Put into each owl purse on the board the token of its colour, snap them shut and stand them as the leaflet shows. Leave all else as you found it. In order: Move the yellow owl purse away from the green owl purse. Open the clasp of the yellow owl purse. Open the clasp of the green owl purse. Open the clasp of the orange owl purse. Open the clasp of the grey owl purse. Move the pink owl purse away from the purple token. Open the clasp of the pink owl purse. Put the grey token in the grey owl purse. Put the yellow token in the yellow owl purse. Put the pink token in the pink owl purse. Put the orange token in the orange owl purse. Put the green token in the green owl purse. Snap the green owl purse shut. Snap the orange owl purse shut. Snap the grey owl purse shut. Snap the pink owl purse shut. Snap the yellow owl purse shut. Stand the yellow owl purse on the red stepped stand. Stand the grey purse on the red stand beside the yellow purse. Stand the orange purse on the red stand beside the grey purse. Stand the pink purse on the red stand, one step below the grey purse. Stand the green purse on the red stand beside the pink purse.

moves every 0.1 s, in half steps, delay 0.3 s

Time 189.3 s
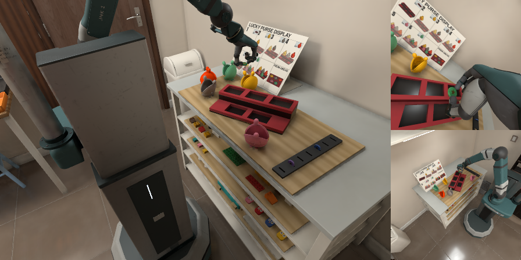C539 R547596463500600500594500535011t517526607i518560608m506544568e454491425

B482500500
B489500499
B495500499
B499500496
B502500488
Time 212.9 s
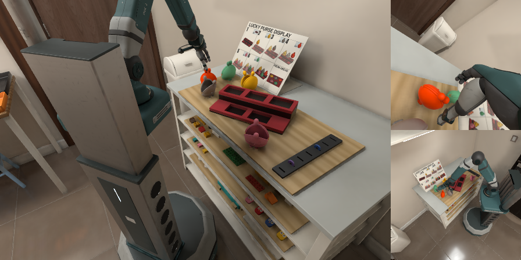C539 R505619535535594497507501600092t515493624i521600626m504600625e462496460

R502512442496490482500
R501512461497494491500
R502508476498496494500
hold
hold
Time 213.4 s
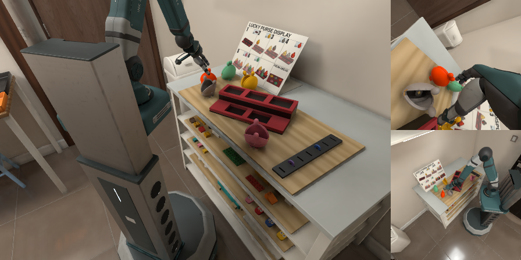C539 R505618515553585501494503600092t515493624i521600626m504600625e461492453

hold
hold
hold
R499524498
R499550496499498498500
R499568498
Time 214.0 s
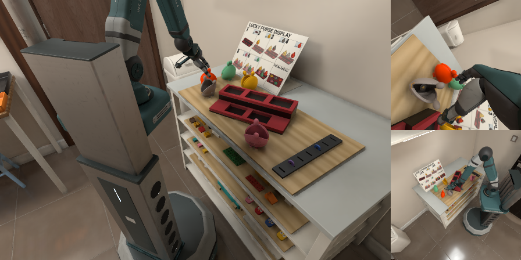C539 R505619514555584501493504600092t515493624i521600626m504600625e461492453

R500570500
R498562501
R498548501
R500526500
R499510498
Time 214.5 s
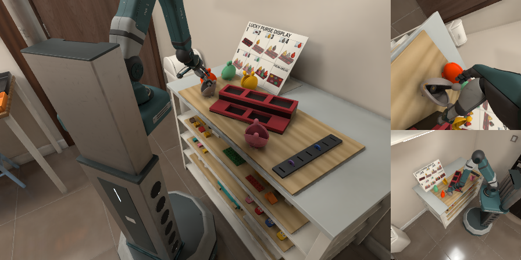C539 R505634513556583501492505600092t515493624i521600626m504600625e469502465

hold
hold
R501498502t500506500i500494500m500494500
R501496502t500512500i500488500m500488500
R500492500t500512500m500488500
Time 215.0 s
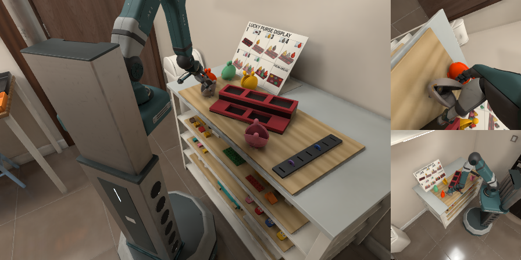C539 R505638513556583501492504600092t515493624i521600626m504600625e470505468

R500490500t500511500i500490500m500488500
R500490500t500512500i500503500m500488500
R500492500t500499500m500488500
Rt501507500i500496500m500499500
Rt502525497i500481499m500497499
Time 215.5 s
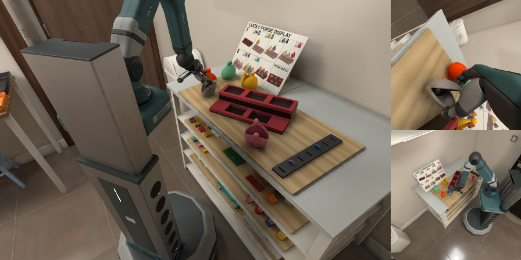C539 R505636513556583501492504600062t515509625i521590626m504583625e470503466

Rt503542490i500470496m500493497
Rt503540489i500474496m500486497
Rt506539487i499469493m500480496
Rt505527490i499472492m500483497
Rt503517495i500480496m501487498
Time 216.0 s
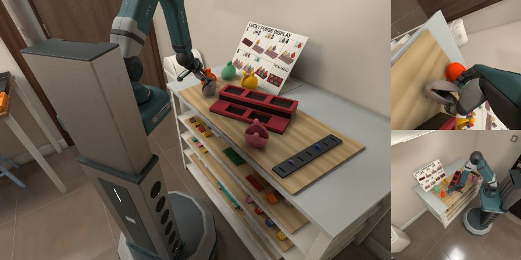C539 R505634513556583501492504600032t513530621i521576625m504577624e469502465

R502508495t501506498i501495499m501497499
Rt500500499i501504500m501504499
Rt500498499i500506500m500506499
R503504497t500495500i500506500m500506500
Rt501474503i500517500m500518501
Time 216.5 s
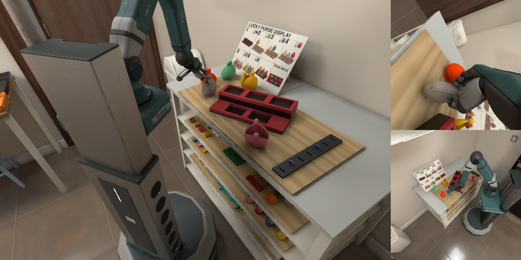C539 R504634514556583502492504600032t513531621i521578625m504578624e469502465

Rt501472503i500521500m500518501
R502498499i500515499m500509500
Rt501490500i500501500
Rt501496500i500495500m500498500
hold
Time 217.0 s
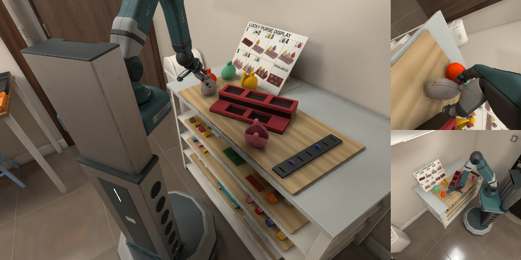C539 R505635513556583501492504600079t514504624i521599625m504596625e469502465

R500496500t500494500i500503500m500504500
R500474500t500492500i500507500m500507500
R500450500
R499428498
R504418492498502501500
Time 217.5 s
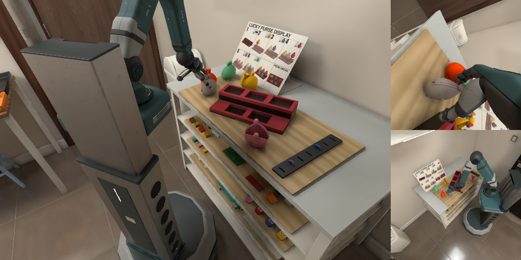C539 R505633513556583501492504600089t515495624i521599625m504598625e468501464

R524424468499512503500
R549440435499522503500
R567468409501530502500
R578488399501534502500
R582498393499538503500
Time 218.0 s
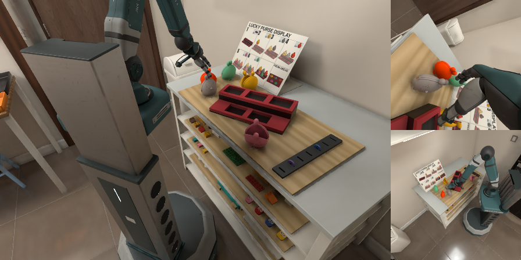C539 R509614507554584497499505600095t515492624i521602625m504601625e459489447

R583500390500538504500
R579500385501538502500
R576502382501538502500
R565502376501540502500
R555500371501540502500
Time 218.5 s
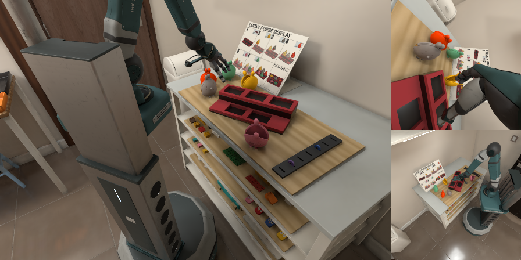C539 R528613480548585481530504595095t515492624i521602625m504601625e463487437

R542500365501538502500
R533500364499538503500
R528502362499540503500
R528502362501540502500
R527504364501540502500
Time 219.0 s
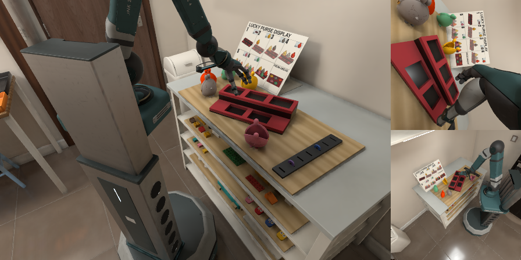C539 R539613449537587467560504580095t515492624i521602625m504601625e465486428

R524508374501536502500
R518518398500528500500
R514528427500520500500
R507528457
R502522478498504501500
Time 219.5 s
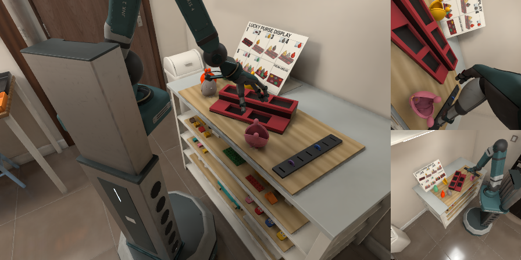C539 R544614419524588459582504557095t515492624i521602625m504601625e469487420

R500512489
hold
hold
hold
hold
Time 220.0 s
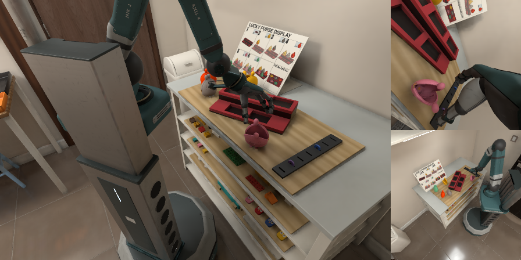C539 R545619413522588458584505553095t515492624i521602625m504601625e474490418

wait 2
R496524501
R494548502500498500500
R499566503
R501570502
R498562501
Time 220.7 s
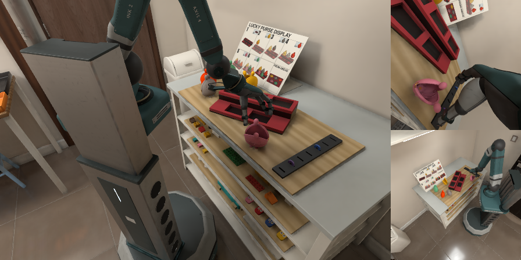C539 R545624413522588458584505554095t515492624i521602625m504601625e479492418

R500548500
R500526500
R500510500
hold
hold
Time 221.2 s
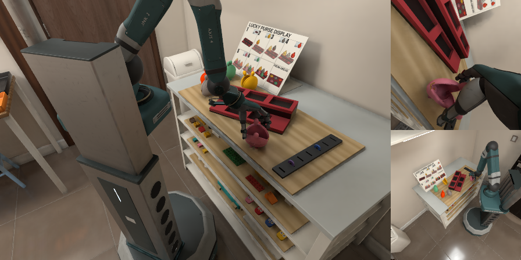C539 R545637413522588458584505554095t515492624i521602625m504601625e493501418

R500498500t500507500i500493500m500493500
R500496500t500513500i500487500m500487500
R498494501t500512500i500488500m500487500
R500492500t500511500i500488500m500488500
R500492500t500512500i500487500m500488500
R500492500t500501500i500501500m500488500
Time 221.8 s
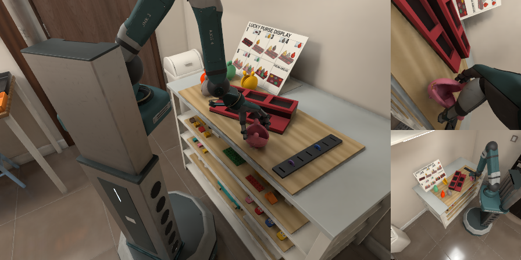C539 R545637413522588458584505554076t515501625i521592625m504592625e493501418

Rt501508500i500497500m501500500
R500498500t503526497i499487499m501497499
Rt504542491i499474496m501492498
Rt505540489i499473495m500487497
R500506500500500500500t505535488i499468491m500481496
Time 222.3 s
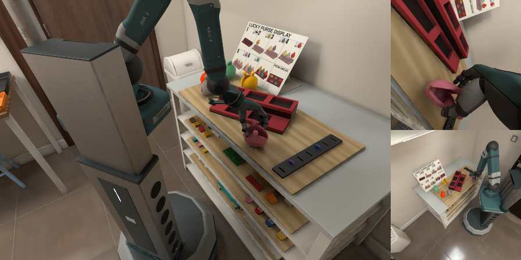C539 R545635413522588458584505554059t515509624i521584625m504582625e491500418

Ri500467490m500482496
Rt502519493i500476493m500488497
R497504499t501508498i500494499m500498499
Rt500501499i499505500m500504500
R499504498t501499499i499507500m501507500
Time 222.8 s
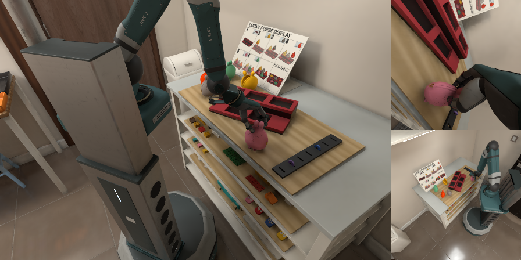C539 R545634414522588458584505554025t516531622i522571625m504572624e491499418

R499502498t501496500i500507500m501507500
Rt500476502i500518500m500519500
R500498500t500467502i501517501m500517501
R500496500t499475501m500512501
Rt500489500
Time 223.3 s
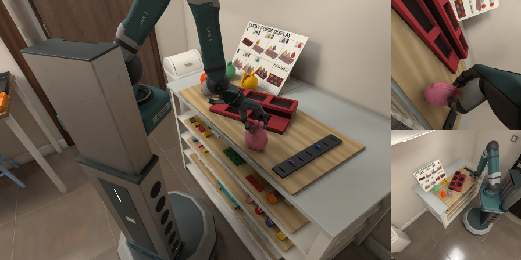C539 R545635413522588458584505554044t516524623i520582625m505582624e491499418

hold
hold
R500474500t500495500i500504500m500505500
R501446502
R501424508500498500500
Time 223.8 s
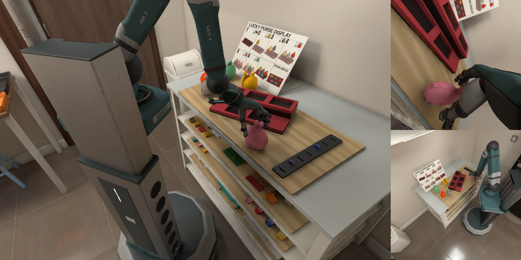C539 R545634413522588458584505554080t515500624i521595626m505594625e490499418

R502420523500494500500i500501500
R506430562500482500500
R510448601500472500500
R515468627500466500500
R516484635500466500500
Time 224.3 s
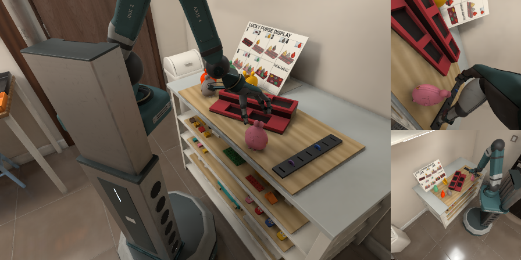C539 R545617419525588459581505559089t515495624i521599626m504599625e473489420

R515496639500466500500
R514500642500468500500
R512500643500470500500
R512502643500470500500
R513502644502472499500
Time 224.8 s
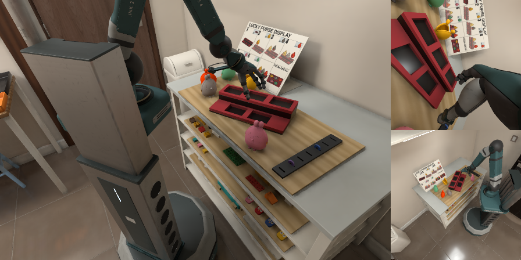C539 R550613452536587467560506580089t515495624i521599626m504599625e471489430

R513502644502474499500
R512504643502476499500
R511506641502478499500
R511514639500478500500
R510522631500480500500
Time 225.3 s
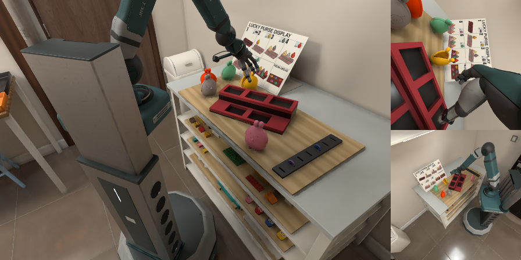C539 R555613487543587476540506592089t515495624i521599626m504599625e477495443

R508526608502486499500
R504526581502490499500
R500520553502494499500
R499514532502496499500
hold
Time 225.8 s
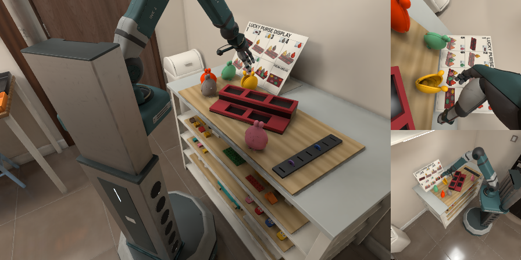C539 R558617515545587482526506596089t515495624i521599626m504599625e483504456

hold
hold
hold
hold
hold
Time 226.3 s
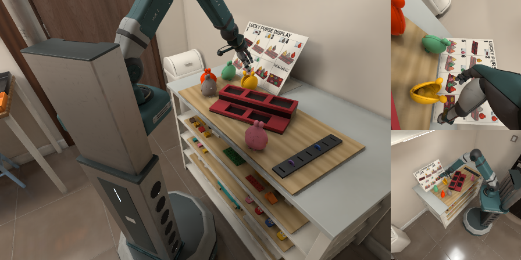C539 R558619520546587484524505597089t515495624i521599626m504599625e484507459

hold
R499524498497498499500
R499548498497496497500
R501568497
R500570500
R500562500
R498548501
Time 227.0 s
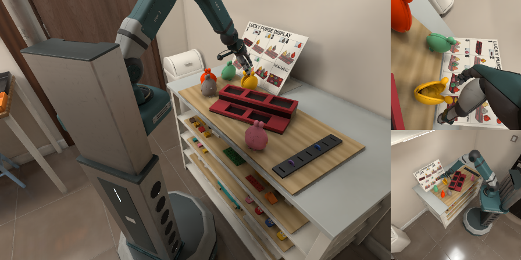C539 R558627519547587483523507597089t515495624i521599626m504599625e487511461

R500526500
R500508500
hold
hold
Rt500507500i500495500m500494500
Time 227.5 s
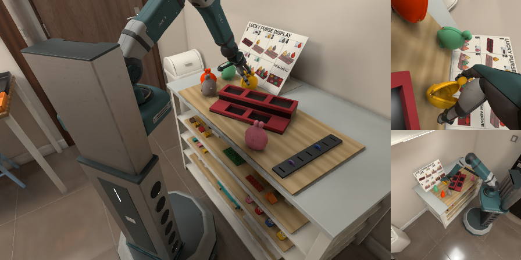C539 R558638519547587483523506597089t515495624i521599626m504599625e491517465

R500496500t500513500i500489500m500488500
R500492500t500513500i500489500m500488500
R500492500t500512500i500490500m500488500
R501492502t500513500i500489500m500488500
R501492502t500499500i500489500m500501500
Rt500497500i500493500
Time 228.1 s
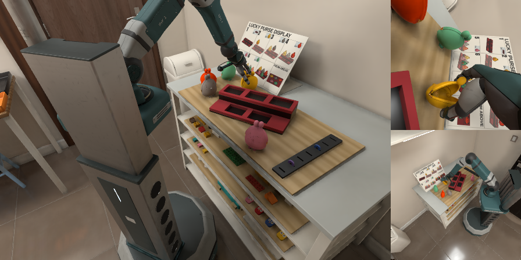C539 R558637519547587483523506597066t515507624i521588626m505588625e490517464

Rt501515498i500494499m500495499
Rt502535493i499484496m500485497
Rt504545486i499476493m500481496
Rt504535489
Rt505532488i500474492m500485497
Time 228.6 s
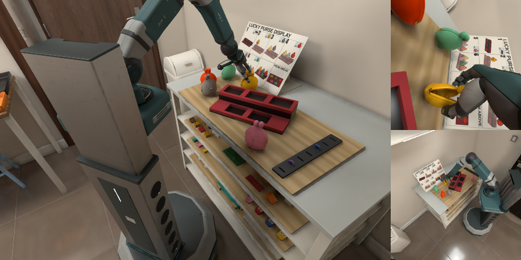C539 R558635519547587483522506597049t515515624i521576625m504582625e490516464

Rt503522493i500481495m500490498
R500506500t501508498i500495499m500498499
Rt500500499i500503500m500503499
R500504500t500498499i500506500m500506499
R500502500t500497500i500507500m500507500
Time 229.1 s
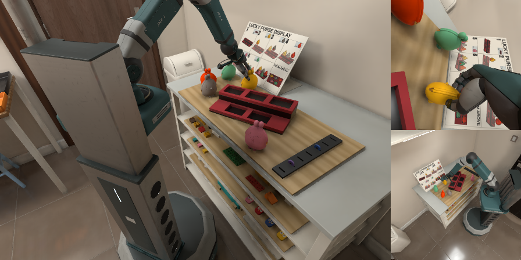C539 R558634519548586484523506597032t515524623i520570624m504572624e490515464

R500500500t501480502i500520501m500517502
R500498500t501473501i500519501m500516502
hold
R500498500t501492500i501504500
Rt500501500
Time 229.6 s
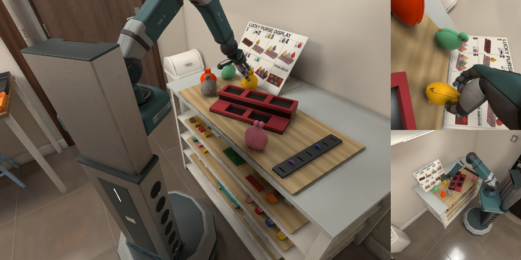C539 R558635519547587483522506597059t514512624i520586625m504586625e490515464

hold
R500496500t500507500i500494500m500494500
R500474500t500513500i500488500m500488500
R500448500t500513500i500488500m500488500
R500424500501504504500t500512500i500488500m500488500
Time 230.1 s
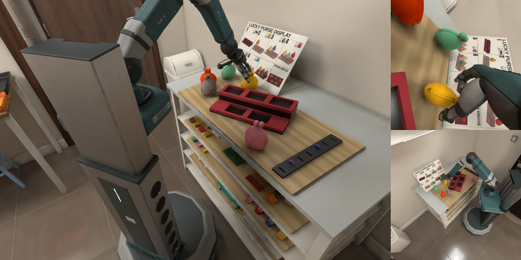C539 R558634519547587483522506597073t515502624i521590625m504590625e489515464

R502414499504512511500t500503500i500497500m500499500
R508416497513536529500t501517498i500489499m500495499
R513426495521560546500t500503500i500497500m500497500
R515446494524576553500t500499500i500499500m500499500
R514470493522580554500t501511498i500492499m500494500
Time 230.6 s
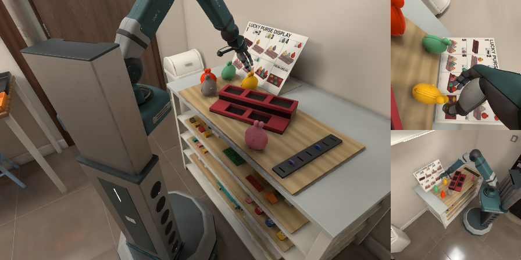C539 R558616519537591482533505594047t515516624i521577625m504579625e483506458

R512488491521582552500t500499500i500501500m500499500
R511498490520586548500
R510502488517588545500t499493501
R510502488514588544500
R508502488511588541500
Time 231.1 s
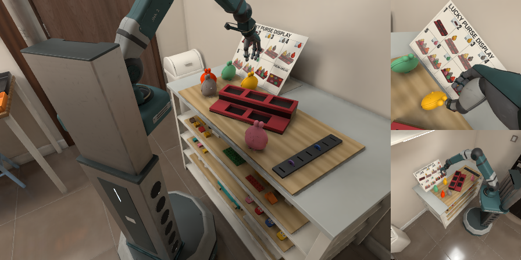C539 R559609518478598499587520545040t515520624i521574625m504575625e486506456

R506502487508590538500
R503504486505592537500
R502504489502594533500
R503510490497592531500
R501518491493586528500
